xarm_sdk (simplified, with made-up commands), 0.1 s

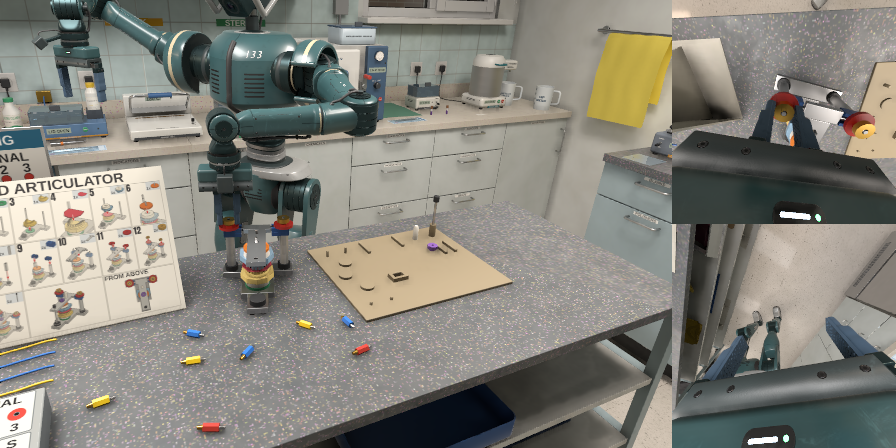R 375 -301 342, 0 0 -100, 0 -100 0, 110. L 495 218 146, -1 0 -100, -55 84 0, 25. Base. Camera 1299 813 600, -83 -35 -43, -40 92 3
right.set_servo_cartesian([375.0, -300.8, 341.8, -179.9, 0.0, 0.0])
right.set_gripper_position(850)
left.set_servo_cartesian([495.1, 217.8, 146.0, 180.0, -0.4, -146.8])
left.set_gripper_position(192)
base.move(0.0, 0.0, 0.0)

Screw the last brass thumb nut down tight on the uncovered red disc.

right.set_servo_cartesian([375.1, -300.4, 341.4, -179.9, 0.0, 0.0])
left.set_servo_cartesian([495.5, 219.0, 145.0, 180.0, -0.4, -147.9])
left.set_gripper_position(2)
